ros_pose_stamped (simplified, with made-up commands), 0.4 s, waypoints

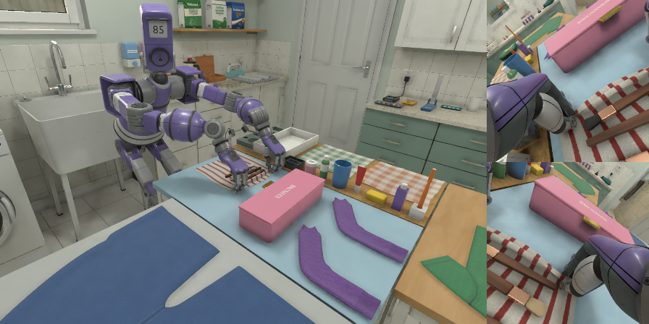R 754 -116 15, 0 3 -100, 100 -4 0, 2, tips 15 37 124, 21 53 126, 4 55 125, -12 49 121. L 762 74 15, 0 -4 -100, -100 4 0, 2, tips 15 -38 125, 21 -54 126, 4 -54 125, -12 -50 122. Base. Camera 1329 -759 542, -59 68 -45, 75 66 3
right_pose: {position: {x: 0.7541, y: -0.1162, z: 0.0151}, orientation: {x: -0.719, y: -0.694, z: -0.011, w: 0.012}}
right_gripper: {position: 0.0021}
right_thumb: {thumb_x: 0.0155, thumb_y: 0.0370, thumb_z: 0.1243}
right_index: {index_x: 0.0205, index_y: 0.0533, index_z: 0.1256}
right_middle: {middle_x: 0.0041, middle_y: 0.0551, middle_z: 0.1247}
right_ring: {ring_x: -0.0124, ring_y: 0.0491, ring_z: 0.1214}
left_pose: {position: {x: 0.7621, y: 0.0738, z: 0.0153}, orientation: {x: 0.694, y: -0.720, z: 0.011, w: 0.014}}
left_gripper: {position: 0.0017}
left_thumb: {thumb_x: 0.0154, thumb_y: -0.0377, thumb_z: 0.1245}
left_index: {index_x: 0.0206, index_y: -0.0544, index_z: 0.1257}
left_middle: {middle_x: 0.0043, middle_y: -0.0543, middle_z: 0.1251}
left_ring: {ring_x: -0.0123, ring_y: -0.0498, ring_z: 0.1219}
base: {forward: 0.0000, left: 0.0000, turn_left: 0.000}

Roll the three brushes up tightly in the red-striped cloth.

right_pose: {position: {x: 0.7504, y: -0.1165, z: 0.0153}, orientation: {x: -0.719, y: -0.695, z: -0.013, w: 0.008}}
right_gripper: {position: 0.0000}
right_thumb: {thumb_x: 0.0153, thumb_y: 0.0436, thumb_z: 0.1248}
right_index: {index_x: 0.0205, index_y: 0.0473, index_z: 0.1246}
right_middle: {middle_x: 0.0041, middle_y: 0.0476, middle_z: 0.1251}
right_ring: {ring_x: -0.0124, ring_y: 0.0469, ring_z: 0.1212}
left_pose: {position: {x: 0.7585, y: 0.0742, z: 0.0166}, orientation: {x: 0.694, y: -0.720, z: 0.015, w: 0.011}}
left_gripper: {position: 0.0000}
left_thumb: {thumb_x: 0.0154, thumb_y: -0.0438, thumb_z: 0.1243}
left_index: {index_x: 0.0207, index_y: -0.0463, index_z: 0.1242}
left_middle: {middle_x: 0.0043, middle_y: -0.0479, middle_z: 0.1253}
left_ring: {ring_x: -0.0122, ring_y: -0.0476, ring_z: 0.1211}
base: {forward: 0.0001, left: 0.0001, turn_left: 0.000}
